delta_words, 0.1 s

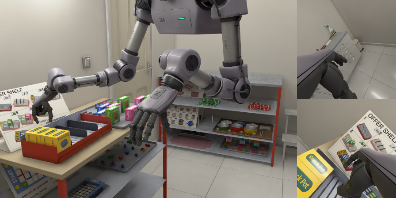R -504 419 1275, 10 99 -1, -97 10 23, 31, tips 15 15 124, 23 79 126, 5 44 74, -11 40 66, -27 38 60. L 4 289 738, 0 100 0, 83 0 56, 96, tips 15 12 123, 26 -105 124, 5 -106 125, -16 -106 122, -40 -102 103. Base. Camera 558, 0 25 97, 100 1 0

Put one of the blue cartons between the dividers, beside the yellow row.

R away 2 tipaway 0 open 1t500500500i500500500m500500500r500500500l500500500 L down 1 away 2 tipaway 0 B483486486
